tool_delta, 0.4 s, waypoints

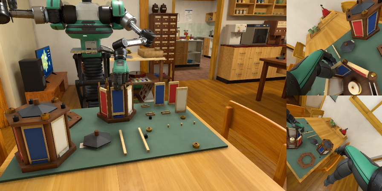R -579 -90 918, 1 100 0, 55 -1 -83, 96, tips 15 -12 123, 21 106 124, 4 106 125, -13 107 122, -28 104 102. L -131 276 883, -7 100 3, -16 -4 99, 7, tips 16 -39 124, 22 -62 124, 4 -60 122, -10 -40 66, -21 -39 60. Base. Camera 468, 0 34 94, 100 0 0

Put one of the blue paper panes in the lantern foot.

R500500500 L500500508500500501493t500486495i499505498m500507497r500500500l500500500 B500500500
